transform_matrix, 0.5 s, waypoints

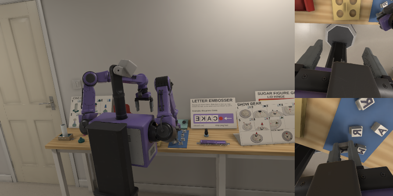R 461 -165 39, 0 0 -100, 71 -71 0, 21. L 385 7 296, 0 0 -100, 0 -100 0, 94. Base. Camera -1015 -634 837, 88 38 -29, 37 -92 -9
right matrix: 0.708 0.706 -0.003 0.461 0.706 -0.708 -0.001 -0.165 -0.003 -0.002 -1.000 0.039; gripper: 0.021
left matrix: 1.000 0.000 0.000 0.385 0.000 -1.000 -0.001 0.007 0.000 0.001 -1.000 0.296; gripper: 0.094
base: 0.000 0.000 0.000

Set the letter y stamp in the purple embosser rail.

right matrix: 0.995 0.099 -0.002 0.489 0.099 -0.995 0.002 -0.276 -0.002 -0.002 -1.000 0.086; gripper: 0.000
